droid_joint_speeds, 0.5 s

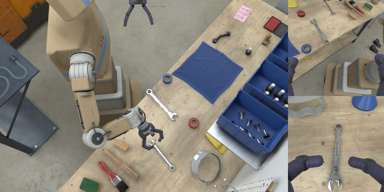R joints 3 68 -31 115 -46 -74 -124, 334 -542 112, 42 -56 -71, -80 -60 0, 37, tips 0 -27 130, 0 26 130. L joints 75 44 -50 130 -71 16 -165, 291 72 375, -5 -74 -67, -97 -13 21, 126, tips 0 75 146, 0 -74 147. Torso joints 706. Camera 314 -850 1609, -2 37 -93, 100 -7 -5

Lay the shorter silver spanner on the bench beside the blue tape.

[0.22, 0.05, -0.47, -0.18, 0.58, 0.09, -0.30, 0.70, 0.000, 0.000, 0.000, 0.000, 0.000, 0.000, 0.00, 0.00, 0.00, 0.00, 0.00, 0.00, 0.00, 0.00, 0.000, 0.000, 0.000, 0.000, 0.000, 0.000, 0.000]
